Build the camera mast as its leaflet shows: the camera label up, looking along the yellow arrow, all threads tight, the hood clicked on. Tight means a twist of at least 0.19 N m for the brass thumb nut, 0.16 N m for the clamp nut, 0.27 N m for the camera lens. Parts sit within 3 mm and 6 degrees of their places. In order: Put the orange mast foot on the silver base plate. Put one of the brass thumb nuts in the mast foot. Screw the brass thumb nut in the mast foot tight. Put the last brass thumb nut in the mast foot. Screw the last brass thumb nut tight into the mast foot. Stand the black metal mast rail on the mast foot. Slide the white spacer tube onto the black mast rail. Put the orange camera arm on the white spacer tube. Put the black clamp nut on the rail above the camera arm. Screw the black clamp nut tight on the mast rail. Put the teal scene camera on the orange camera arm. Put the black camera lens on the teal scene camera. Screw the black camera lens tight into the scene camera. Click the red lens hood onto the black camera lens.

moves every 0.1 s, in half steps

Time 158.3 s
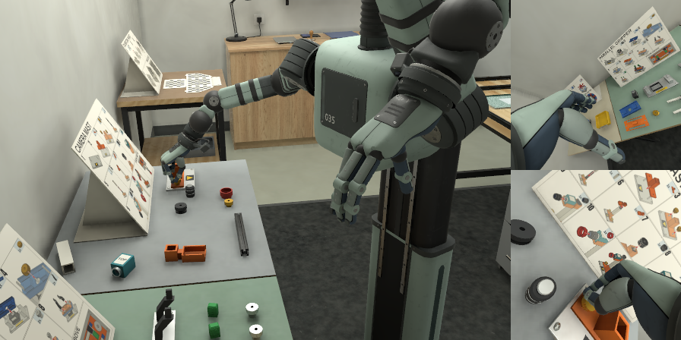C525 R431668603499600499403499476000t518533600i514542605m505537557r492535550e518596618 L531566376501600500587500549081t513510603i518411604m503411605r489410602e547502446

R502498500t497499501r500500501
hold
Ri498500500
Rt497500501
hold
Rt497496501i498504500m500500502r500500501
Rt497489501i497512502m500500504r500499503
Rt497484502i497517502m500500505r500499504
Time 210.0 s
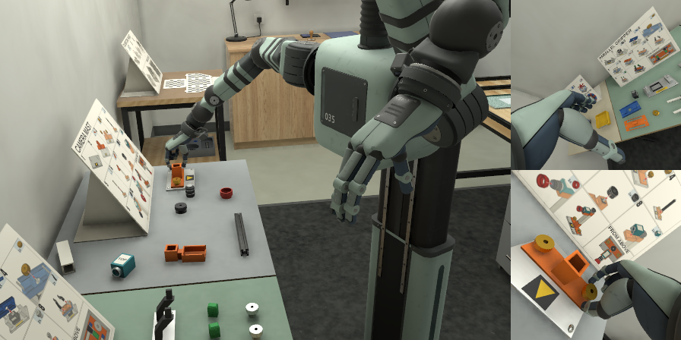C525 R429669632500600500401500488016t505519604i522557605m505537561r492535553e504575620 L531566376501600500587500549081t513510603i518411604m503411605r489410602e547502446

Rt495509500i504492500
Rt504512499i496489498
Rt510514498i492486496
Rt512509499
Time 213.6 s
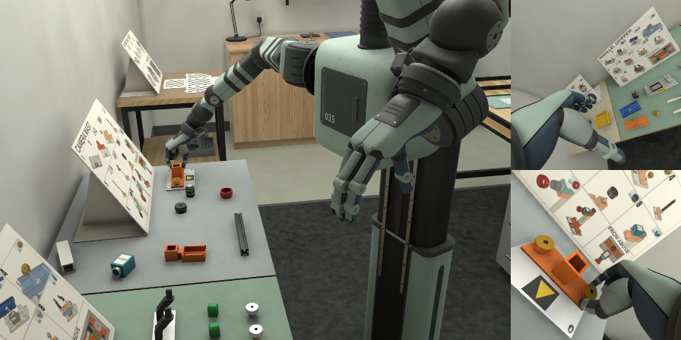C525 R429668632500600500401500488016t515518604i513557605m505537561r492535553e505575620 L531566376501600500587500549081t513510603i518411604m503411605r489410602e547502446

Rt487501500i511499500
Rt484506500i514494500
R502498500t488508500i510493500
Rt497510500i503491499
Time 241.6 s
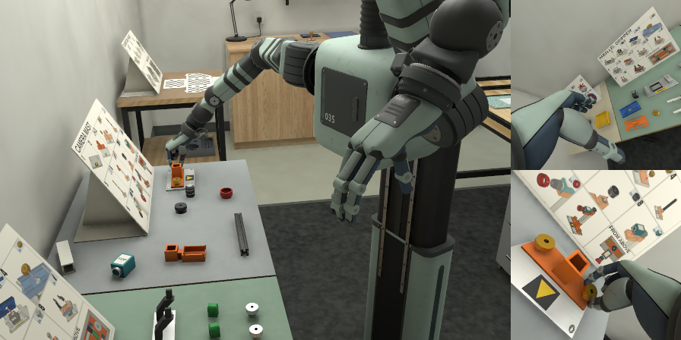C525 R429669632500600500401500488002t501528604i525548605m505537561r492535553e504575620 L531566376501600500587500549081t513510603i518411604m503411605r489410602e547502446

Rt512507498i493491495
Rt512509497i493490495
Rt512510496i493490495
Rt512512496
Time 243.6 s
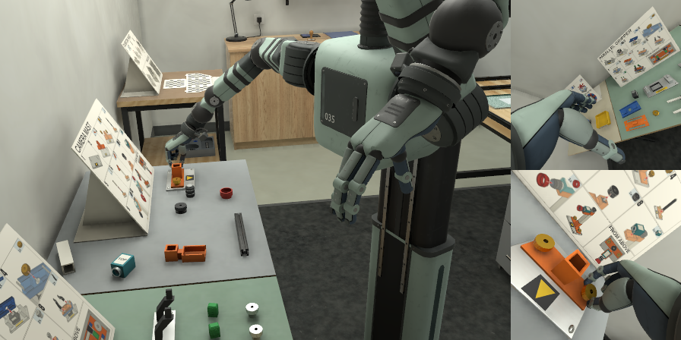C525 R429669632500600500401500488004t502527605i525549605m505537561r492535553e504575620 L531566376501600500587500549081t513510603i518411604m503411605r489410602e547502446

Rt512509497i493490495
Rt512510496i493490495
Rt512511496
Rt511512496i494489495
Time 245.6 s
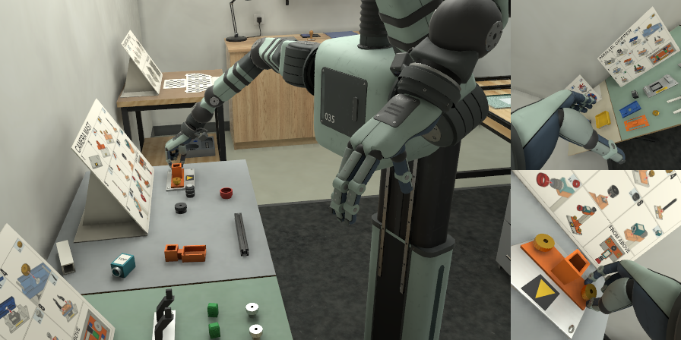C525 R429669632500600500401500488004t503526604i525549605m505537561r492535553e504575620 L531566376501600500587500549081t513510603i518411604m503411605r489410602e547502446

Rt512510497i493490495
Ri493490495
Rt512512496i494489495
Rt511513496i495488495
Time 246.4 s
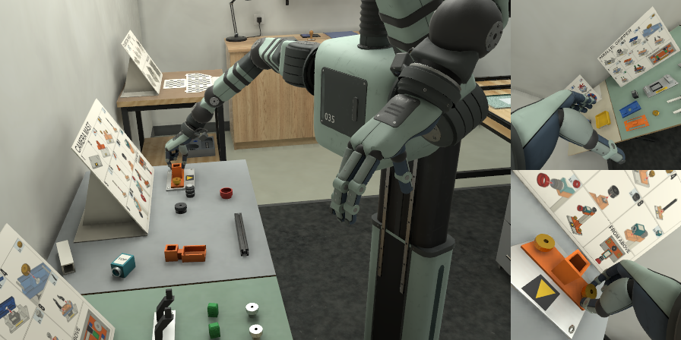C525 R429669632500600500401500488013t512520605i513555605m505537561r492535553e504575620 L531566376501600500587500549081t513510603i518411604m503411605r489410602e547502446

Rt500496500i500504500
Rt493498500i507502500
Rt487503500i513498500
Rt485507500i515494500
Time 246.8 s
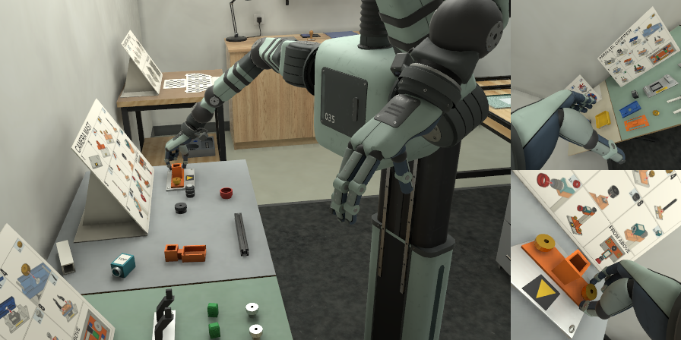C525 R429669632500600500401500488018t508517605i519558605m505537561r492535553e504575620 L531566376501600500587500549081t513510603i518411604m503411605r489410602e547502446

Rt490508500i509493500
Rt499510499i501490498
Rt507513499i494487497
Rt511514498i492486496
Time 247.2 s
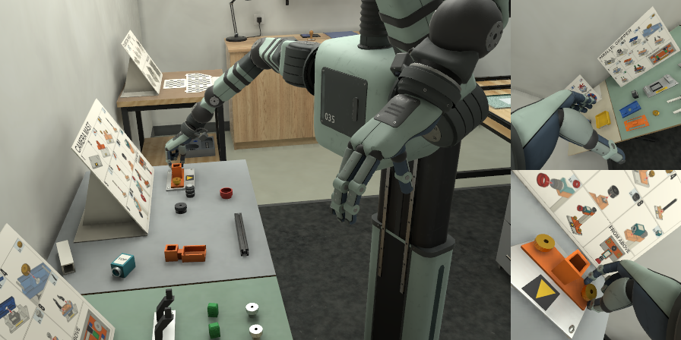C525 R429669632500600500401500488003t500527604i526549604m505537561r492535553e504575620 L531566376501600500587500549081t513510603i518411604m503411605r489410602e547502446

Rt512508499i494490497
Ri494491496
Rt512508498i494491496
Rt511509497i493490495
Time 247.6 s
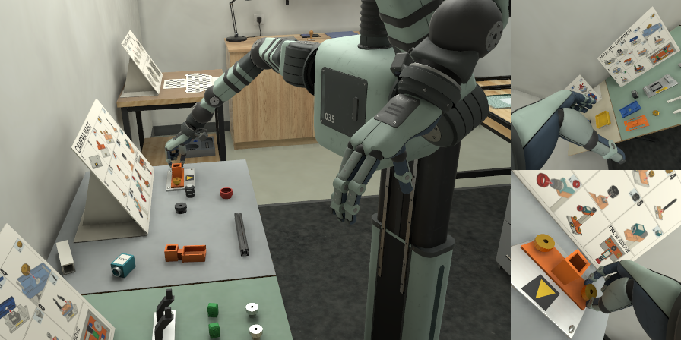C525 R429669632500600500401500488004t502526604i524549605m505537561r492535553e504575620 L531566376501600500587500549081t513510603i518411604m503411605r489410602e547502446

Rt512510497i493490495
R504498500500502500500t513511496
Ri495489495
Rt513513496i496488496
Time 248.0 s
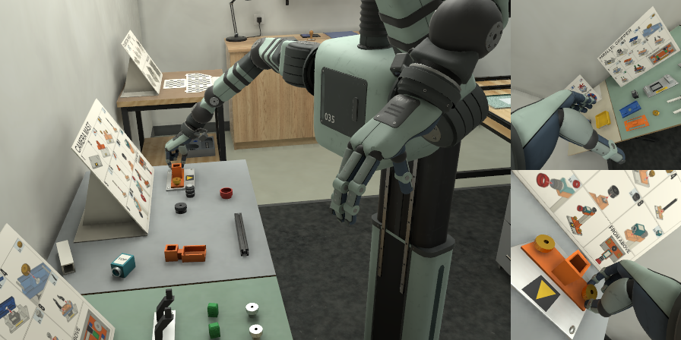C525 R429669632500600500401500489008t505524604i518552605m505537561r492535553e504575620 L531566376501600500587500549081t513510603i518411604m503411605r489410602e547502446

Rt512513496
Rt509510497i499490496
Rt507501499i500497498
Rt506494501i499505500
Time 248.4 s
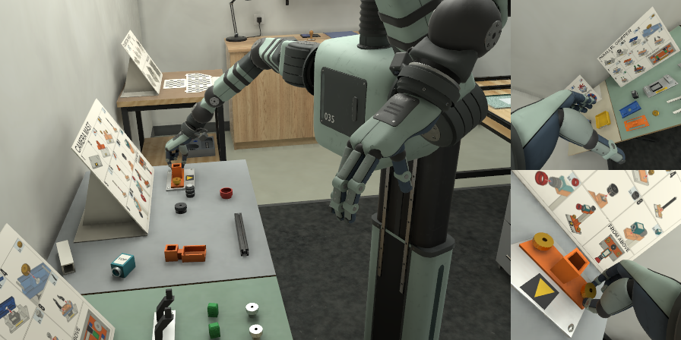C525 R429669633500600500401500489010t509523603i513554605m505537561r492535553e504575620 L531566377501600499587500549081t513510603i518411604m503411605r489410602e547502446

Rt506494500
Rt503495500
Ri500502500
Rt499499500
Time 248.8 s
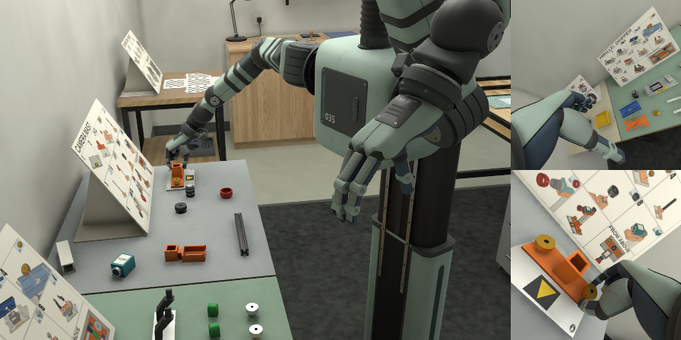C525 R429669632500600500401500489018t514517604i512558605m505537561r492535553e504575620 L531566376501600500587500549081t513510603i518411604m503411605r489410602e547502446

Rt500501500
Rt500501500r500500501
Rt499501500i500502500m500500501r500499502
Rt498501501
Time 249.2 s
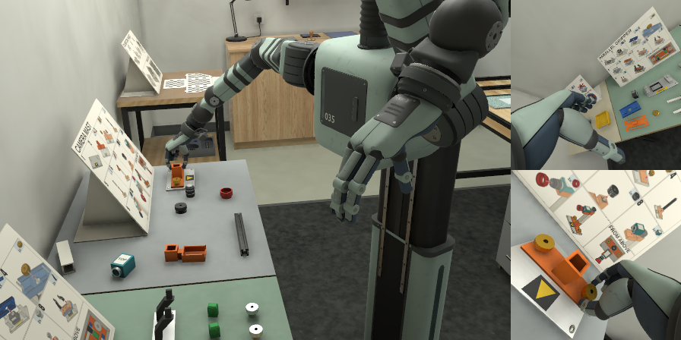C525 R429669632500600500401500489018t514518604i513560605m505537562r492534555e504575620 L531566376501600500587500549081t513510603i518411604m503411605r489410602e547502446

hold
R504496500500498500500
hold
R502496498
hold
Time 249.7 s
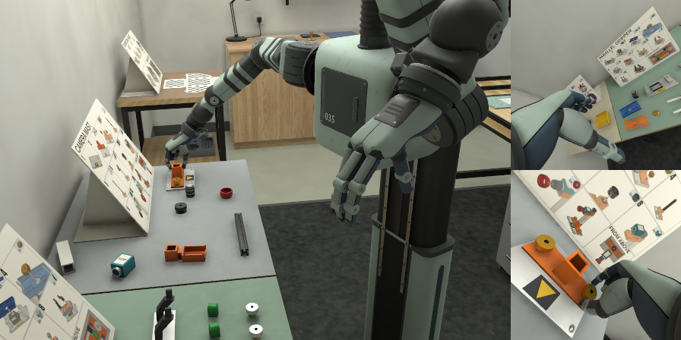C525 R429669632500600500401500488018t512518605i513561605m505537562r492534555e504575620 L531566376501600500587500549081t513510603i518411604m503411605r489410602e547502446

hold
Rt500501500
Rt500505500i500497500
Rt500506500i500496500
hold
Rt500500499i500496500
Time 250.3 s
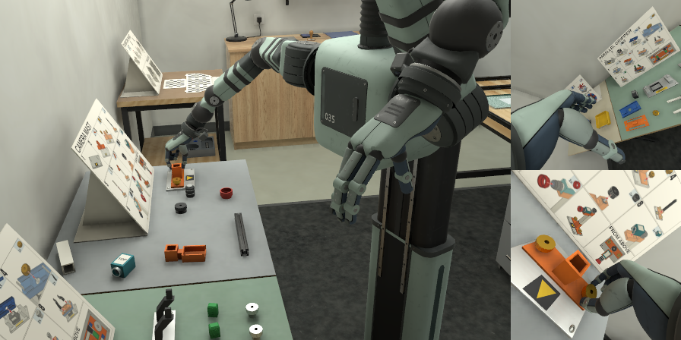C525 R429669632500600500401500488013t512522605i513558605m505537562r492534555e504575620 L531566376501600500587500549081t513510603i518411604m503411605r489410602e547502446

R502498500t500499499i500496500
Ri500496500
Rt500503500i500499500
Rt501510498i501495498m500500499r500500499
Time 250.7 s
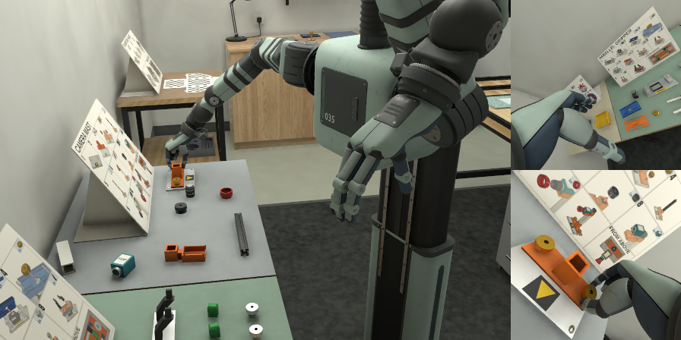C525 R429669632500600500401500488013t512520604i513555605m505537562r492534555e504575620 L531566376501600500587500549081t513510603i518411604m503411605r489410602e547502446

Rt501515497i501490497m500500497r500500497
Rt501515496i502488496
Rm500500497
Rt501514496i502487496m500500497r500500498
Rr500500498
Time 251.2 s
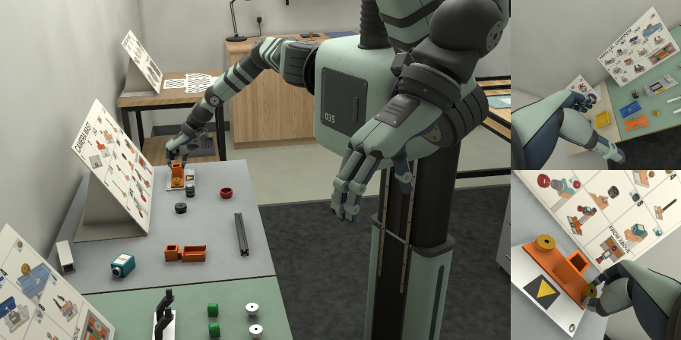C525 R429669632500600500401500488010t513523604i513555605m505537558r492534552e504575620 L531566376501600500587500549081t513510603i518411604m503411605r489410602e547502446

Rm500500497r500500498
Rt501515496i502487496r500500498
R502496498500504502500t502525491i504477491m500500498r500500498
R502496498500510502500t504534484i506469484m500500498r500501498
R502498498500516500500i506469484
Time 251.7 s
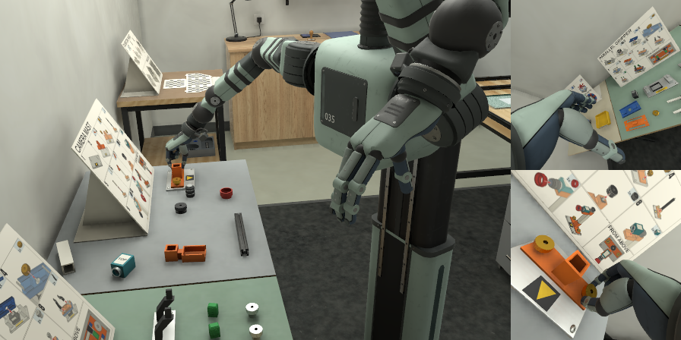C525 R429669632499600500400499492009t512524604i513554605m506537555r492534549e505575620 L531566376501600500587500549081t513510603i518411604m503411605r489410602e547502446

R500498498500520500500t505534483i506468483m500501498r500501499
R500496498500524500500r500501499
R500496500500526500500t506535483
R500498500500526500500
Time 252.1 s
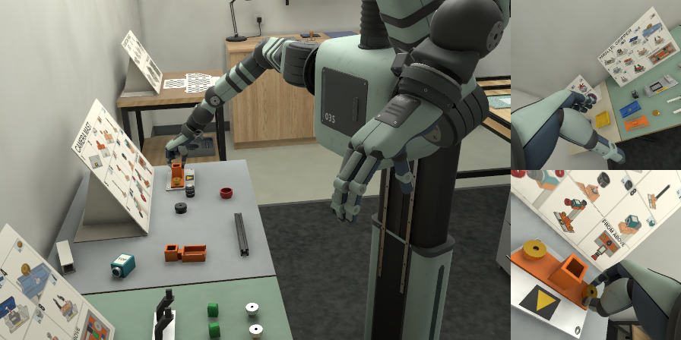C525 R429669632500600500400500509010t509524604i513553605m506538553r492535548e507576620 L531566376501600500587500549081t513510603i518411604m503411605r489410602e547502446

R502498500500528500500
R502496500500526500500
R502498502500520500500t511535483i505470484r500501499
R502498502502518502500
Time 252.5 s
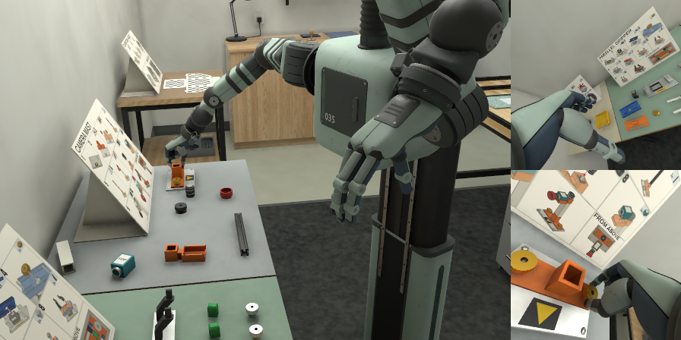C525 R429669632500600500404500527009t506524604i514553605m506538553r492536547e507576620 L531566376501600500587500549081t513510603i518411604m503411605r489410602e547502446

R502496502502518500500t514535483
R502496502500518500500
R502498502500518500500
R502498502500518500500t515535482
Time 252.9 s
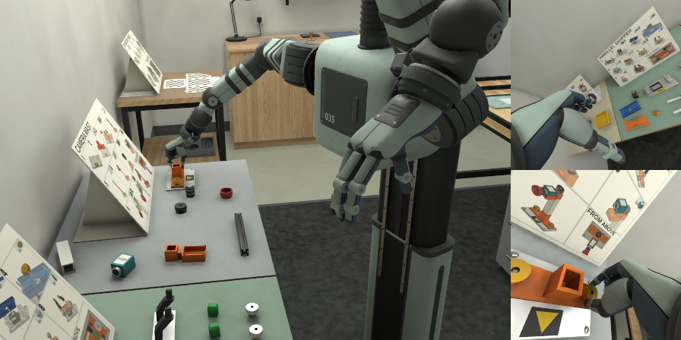C525 R429669632500600500408500539009t506524604i515553605m506538553r492537547e507576620 L531566376501600500587500549081t513510603i518411604m503411605r489410602e547502446

R502496500500518500500
R502496500500514500500t516535482
R502498502500510500500
R502496500500508500500t517535482
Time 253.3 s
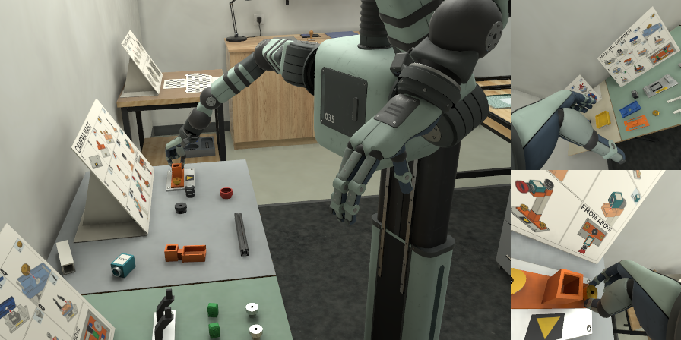C525 R429669632500600500412500548009t506524604i515553605m506538553r492537547e507577620 L531566376501600500587500549081t513510603i518411604m503411605r489410602e547502446

R502496500500506500500
R502498500500506500500t518535482i504470484
R502496500500506500500
R502496500500506500500
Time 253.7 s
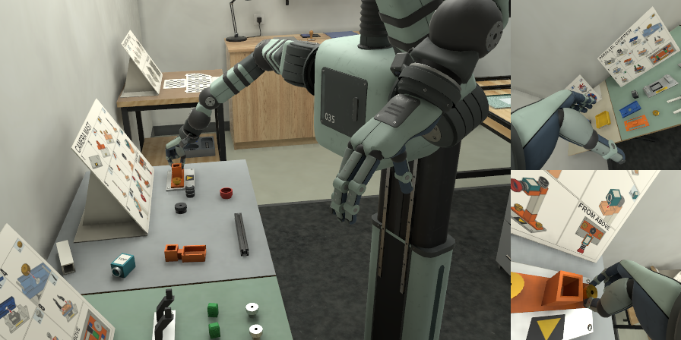C525 R429669632500600500414500551009t507524604i515553605m506538553r492537547e506577620 L531566376501600500587500549081t513510603i518411604m503411605r489410602e547502446

R502498500500508500500t518536481i505471484
R502498500500508500500
R502496500502508500500
R502498500500498500500i506472486
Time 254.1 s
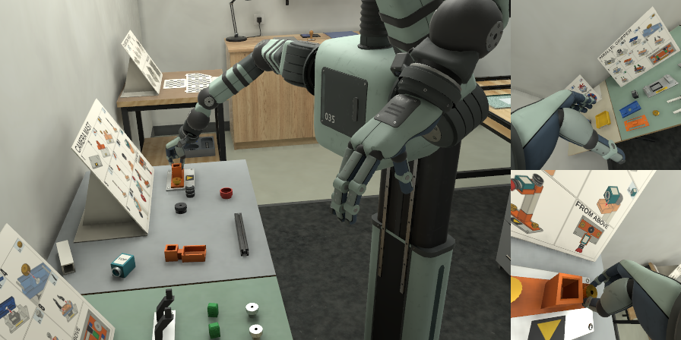C525 R429669632500600501417500555010t509523604i513553605m506538553r492537547e505577620 L531566376501600500587500549081t513510603i518411604m503411605r489410602e547502446

hold
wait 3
Rt511522492i503483494
Rt501502500i500498500
Rt500499500i500501500
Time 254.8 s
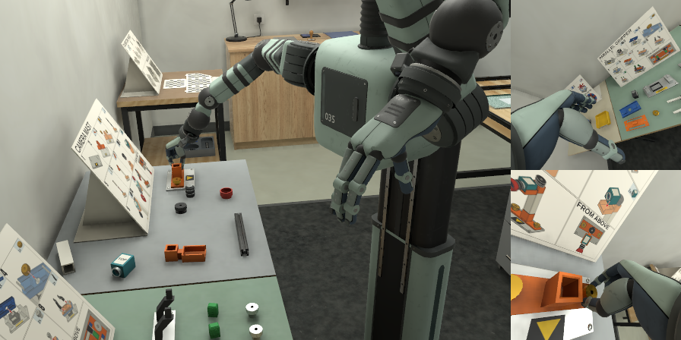C525 R429669632500600500415500553011t510522604i513554605m506538553r492537547e506577620 L531566376501600500587500549081t513510603i518411604m503411605r489410602e547502446

hold
Rt501500500i500501500
Rt501500500i500501500
Rt502497500i500504500
Rt503493500i500508500m500499504r500499504
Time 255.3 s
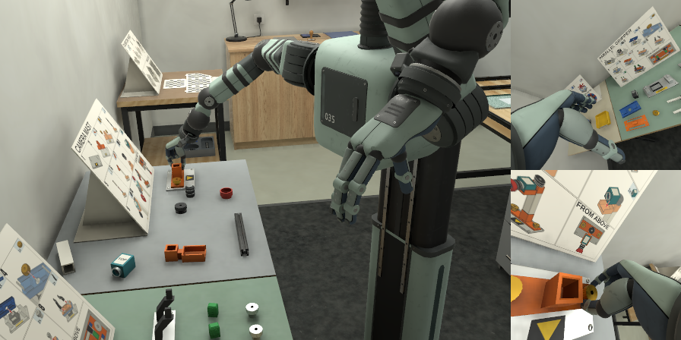C525 R429669632500600500415500553016t510519605i513557605m506538553r492536547e506577620 L531566376501600500587500549081t513510603i518411604m503411605r489410602e547502446

Rt504494499m500500505r500497505
Rt502498500i500504500m500500505r500498506
Rt501501500i499500500m500500505r500499505
Rt500502500i500499500m500499504r500500504
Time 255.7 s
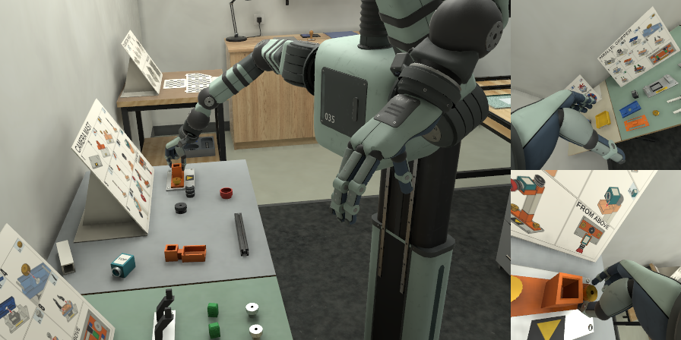C525 R429669632500600500415500553022t512515604i512562605m506537559r492534553e506577620 L531566376501600500587500549081t513510603i518411604m503411605r489410602e547502446

Rm500499504
Rt500501500
hold
R504490500
R504474500
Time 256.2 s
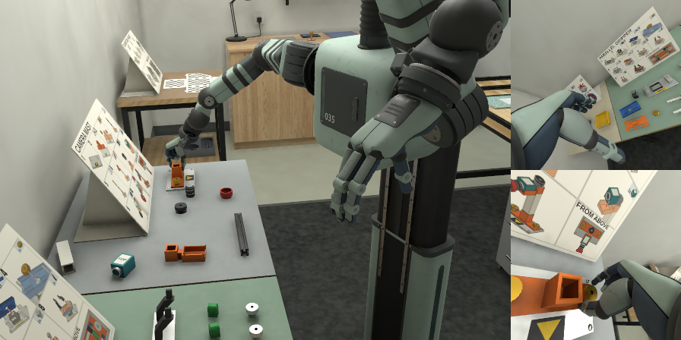C525 R429668632500600500415500553020t513517604i513562605m506537562r492534555e506577620 L531566376501600500587500549081t513510603i518411604m503411605r489410602e547502446

R502458498
R502450500
R504458500
R504478500
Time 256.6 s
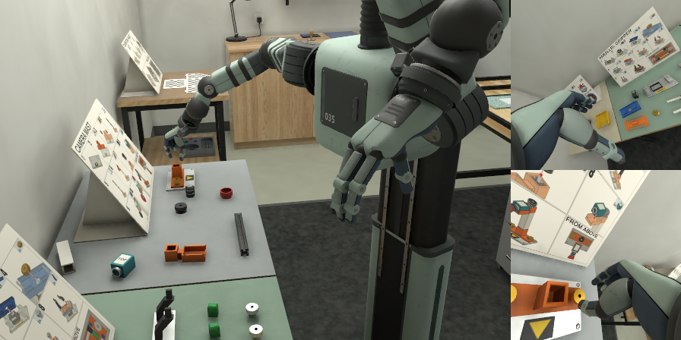C525 R429660632500600500415500553020t513517604i513562605m506537562r492534555e511576621 L531566376501600500587500549081t513510603i518411604m503411605r489410602e547502446

hold
hold
hold
Ri500501500
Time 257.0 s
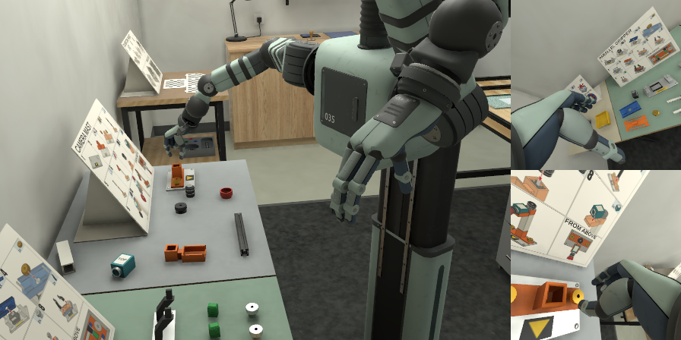C525 R429659632500600500415500553020t513517604i513562605m506537562r492534555e511576621 L531566376501600500587500549081t513510603i518411604m503411605r489410602e547502446

Rt500495501i500507501m499500508r500499503
Rt500485501i502517501m498509526r499499518
Rt500477500i504522500m498534540r498519541
Rt500477498i504520498m498545535r497549544
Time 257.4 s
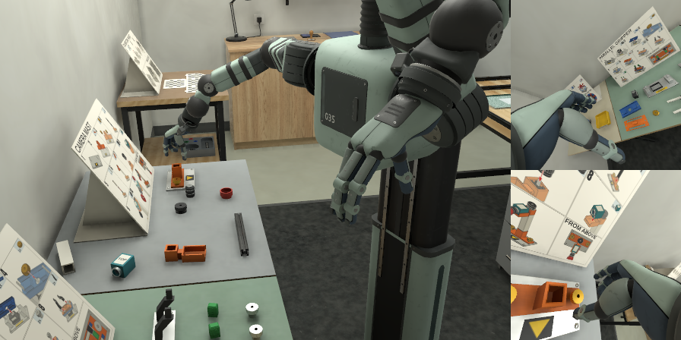C525 R429659632500600500415500553054t512500606i515581606m503552596r491538584e511576621 L531566376501600500587500549081t513510603i518411604m503411605r489410602e547502446

Rm499544518r499552529
Rm500527503r499541508
Ri501502499m501513499
Rr500508499
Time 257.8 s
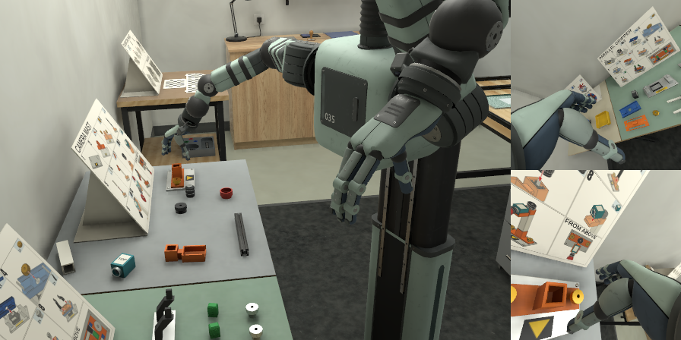C525 R429659632500600500415500553081t512490603i517588605m503588605r489587603e511576621 L531566376501600500587500549081t513510603i518411604m503411605r489410602e547502446

R504484496500498502500t500503501i501497501m500496500r500497499
R505456489498494502500t500506501i500495500m500491500r500492499
R511436473496482504500t500509501i500493500m500488500r500489500
R516432446491462509500t500511500i500492499m500488500r500490500
